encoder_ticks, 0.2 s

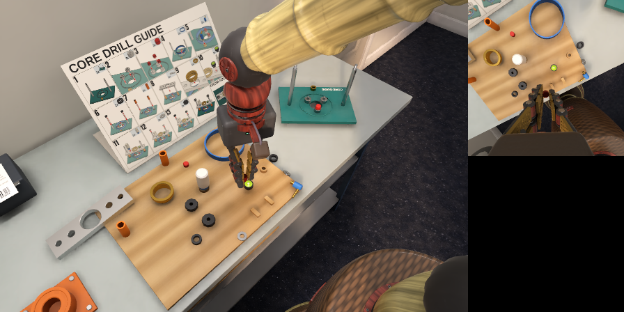R joints -2 -6 22 117 1 46 28, 442 15 152, 0 1 -100, -45 -89 -1, 13. Torso joints 130. Camera 170 294 700, 46 -42 -78, -69 -72 -1
2030,1983,2302,3379,2057,2574,2363,13,130

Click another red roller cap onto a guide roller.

2105,1994,2283,3346,2048,2616,2312,7,130
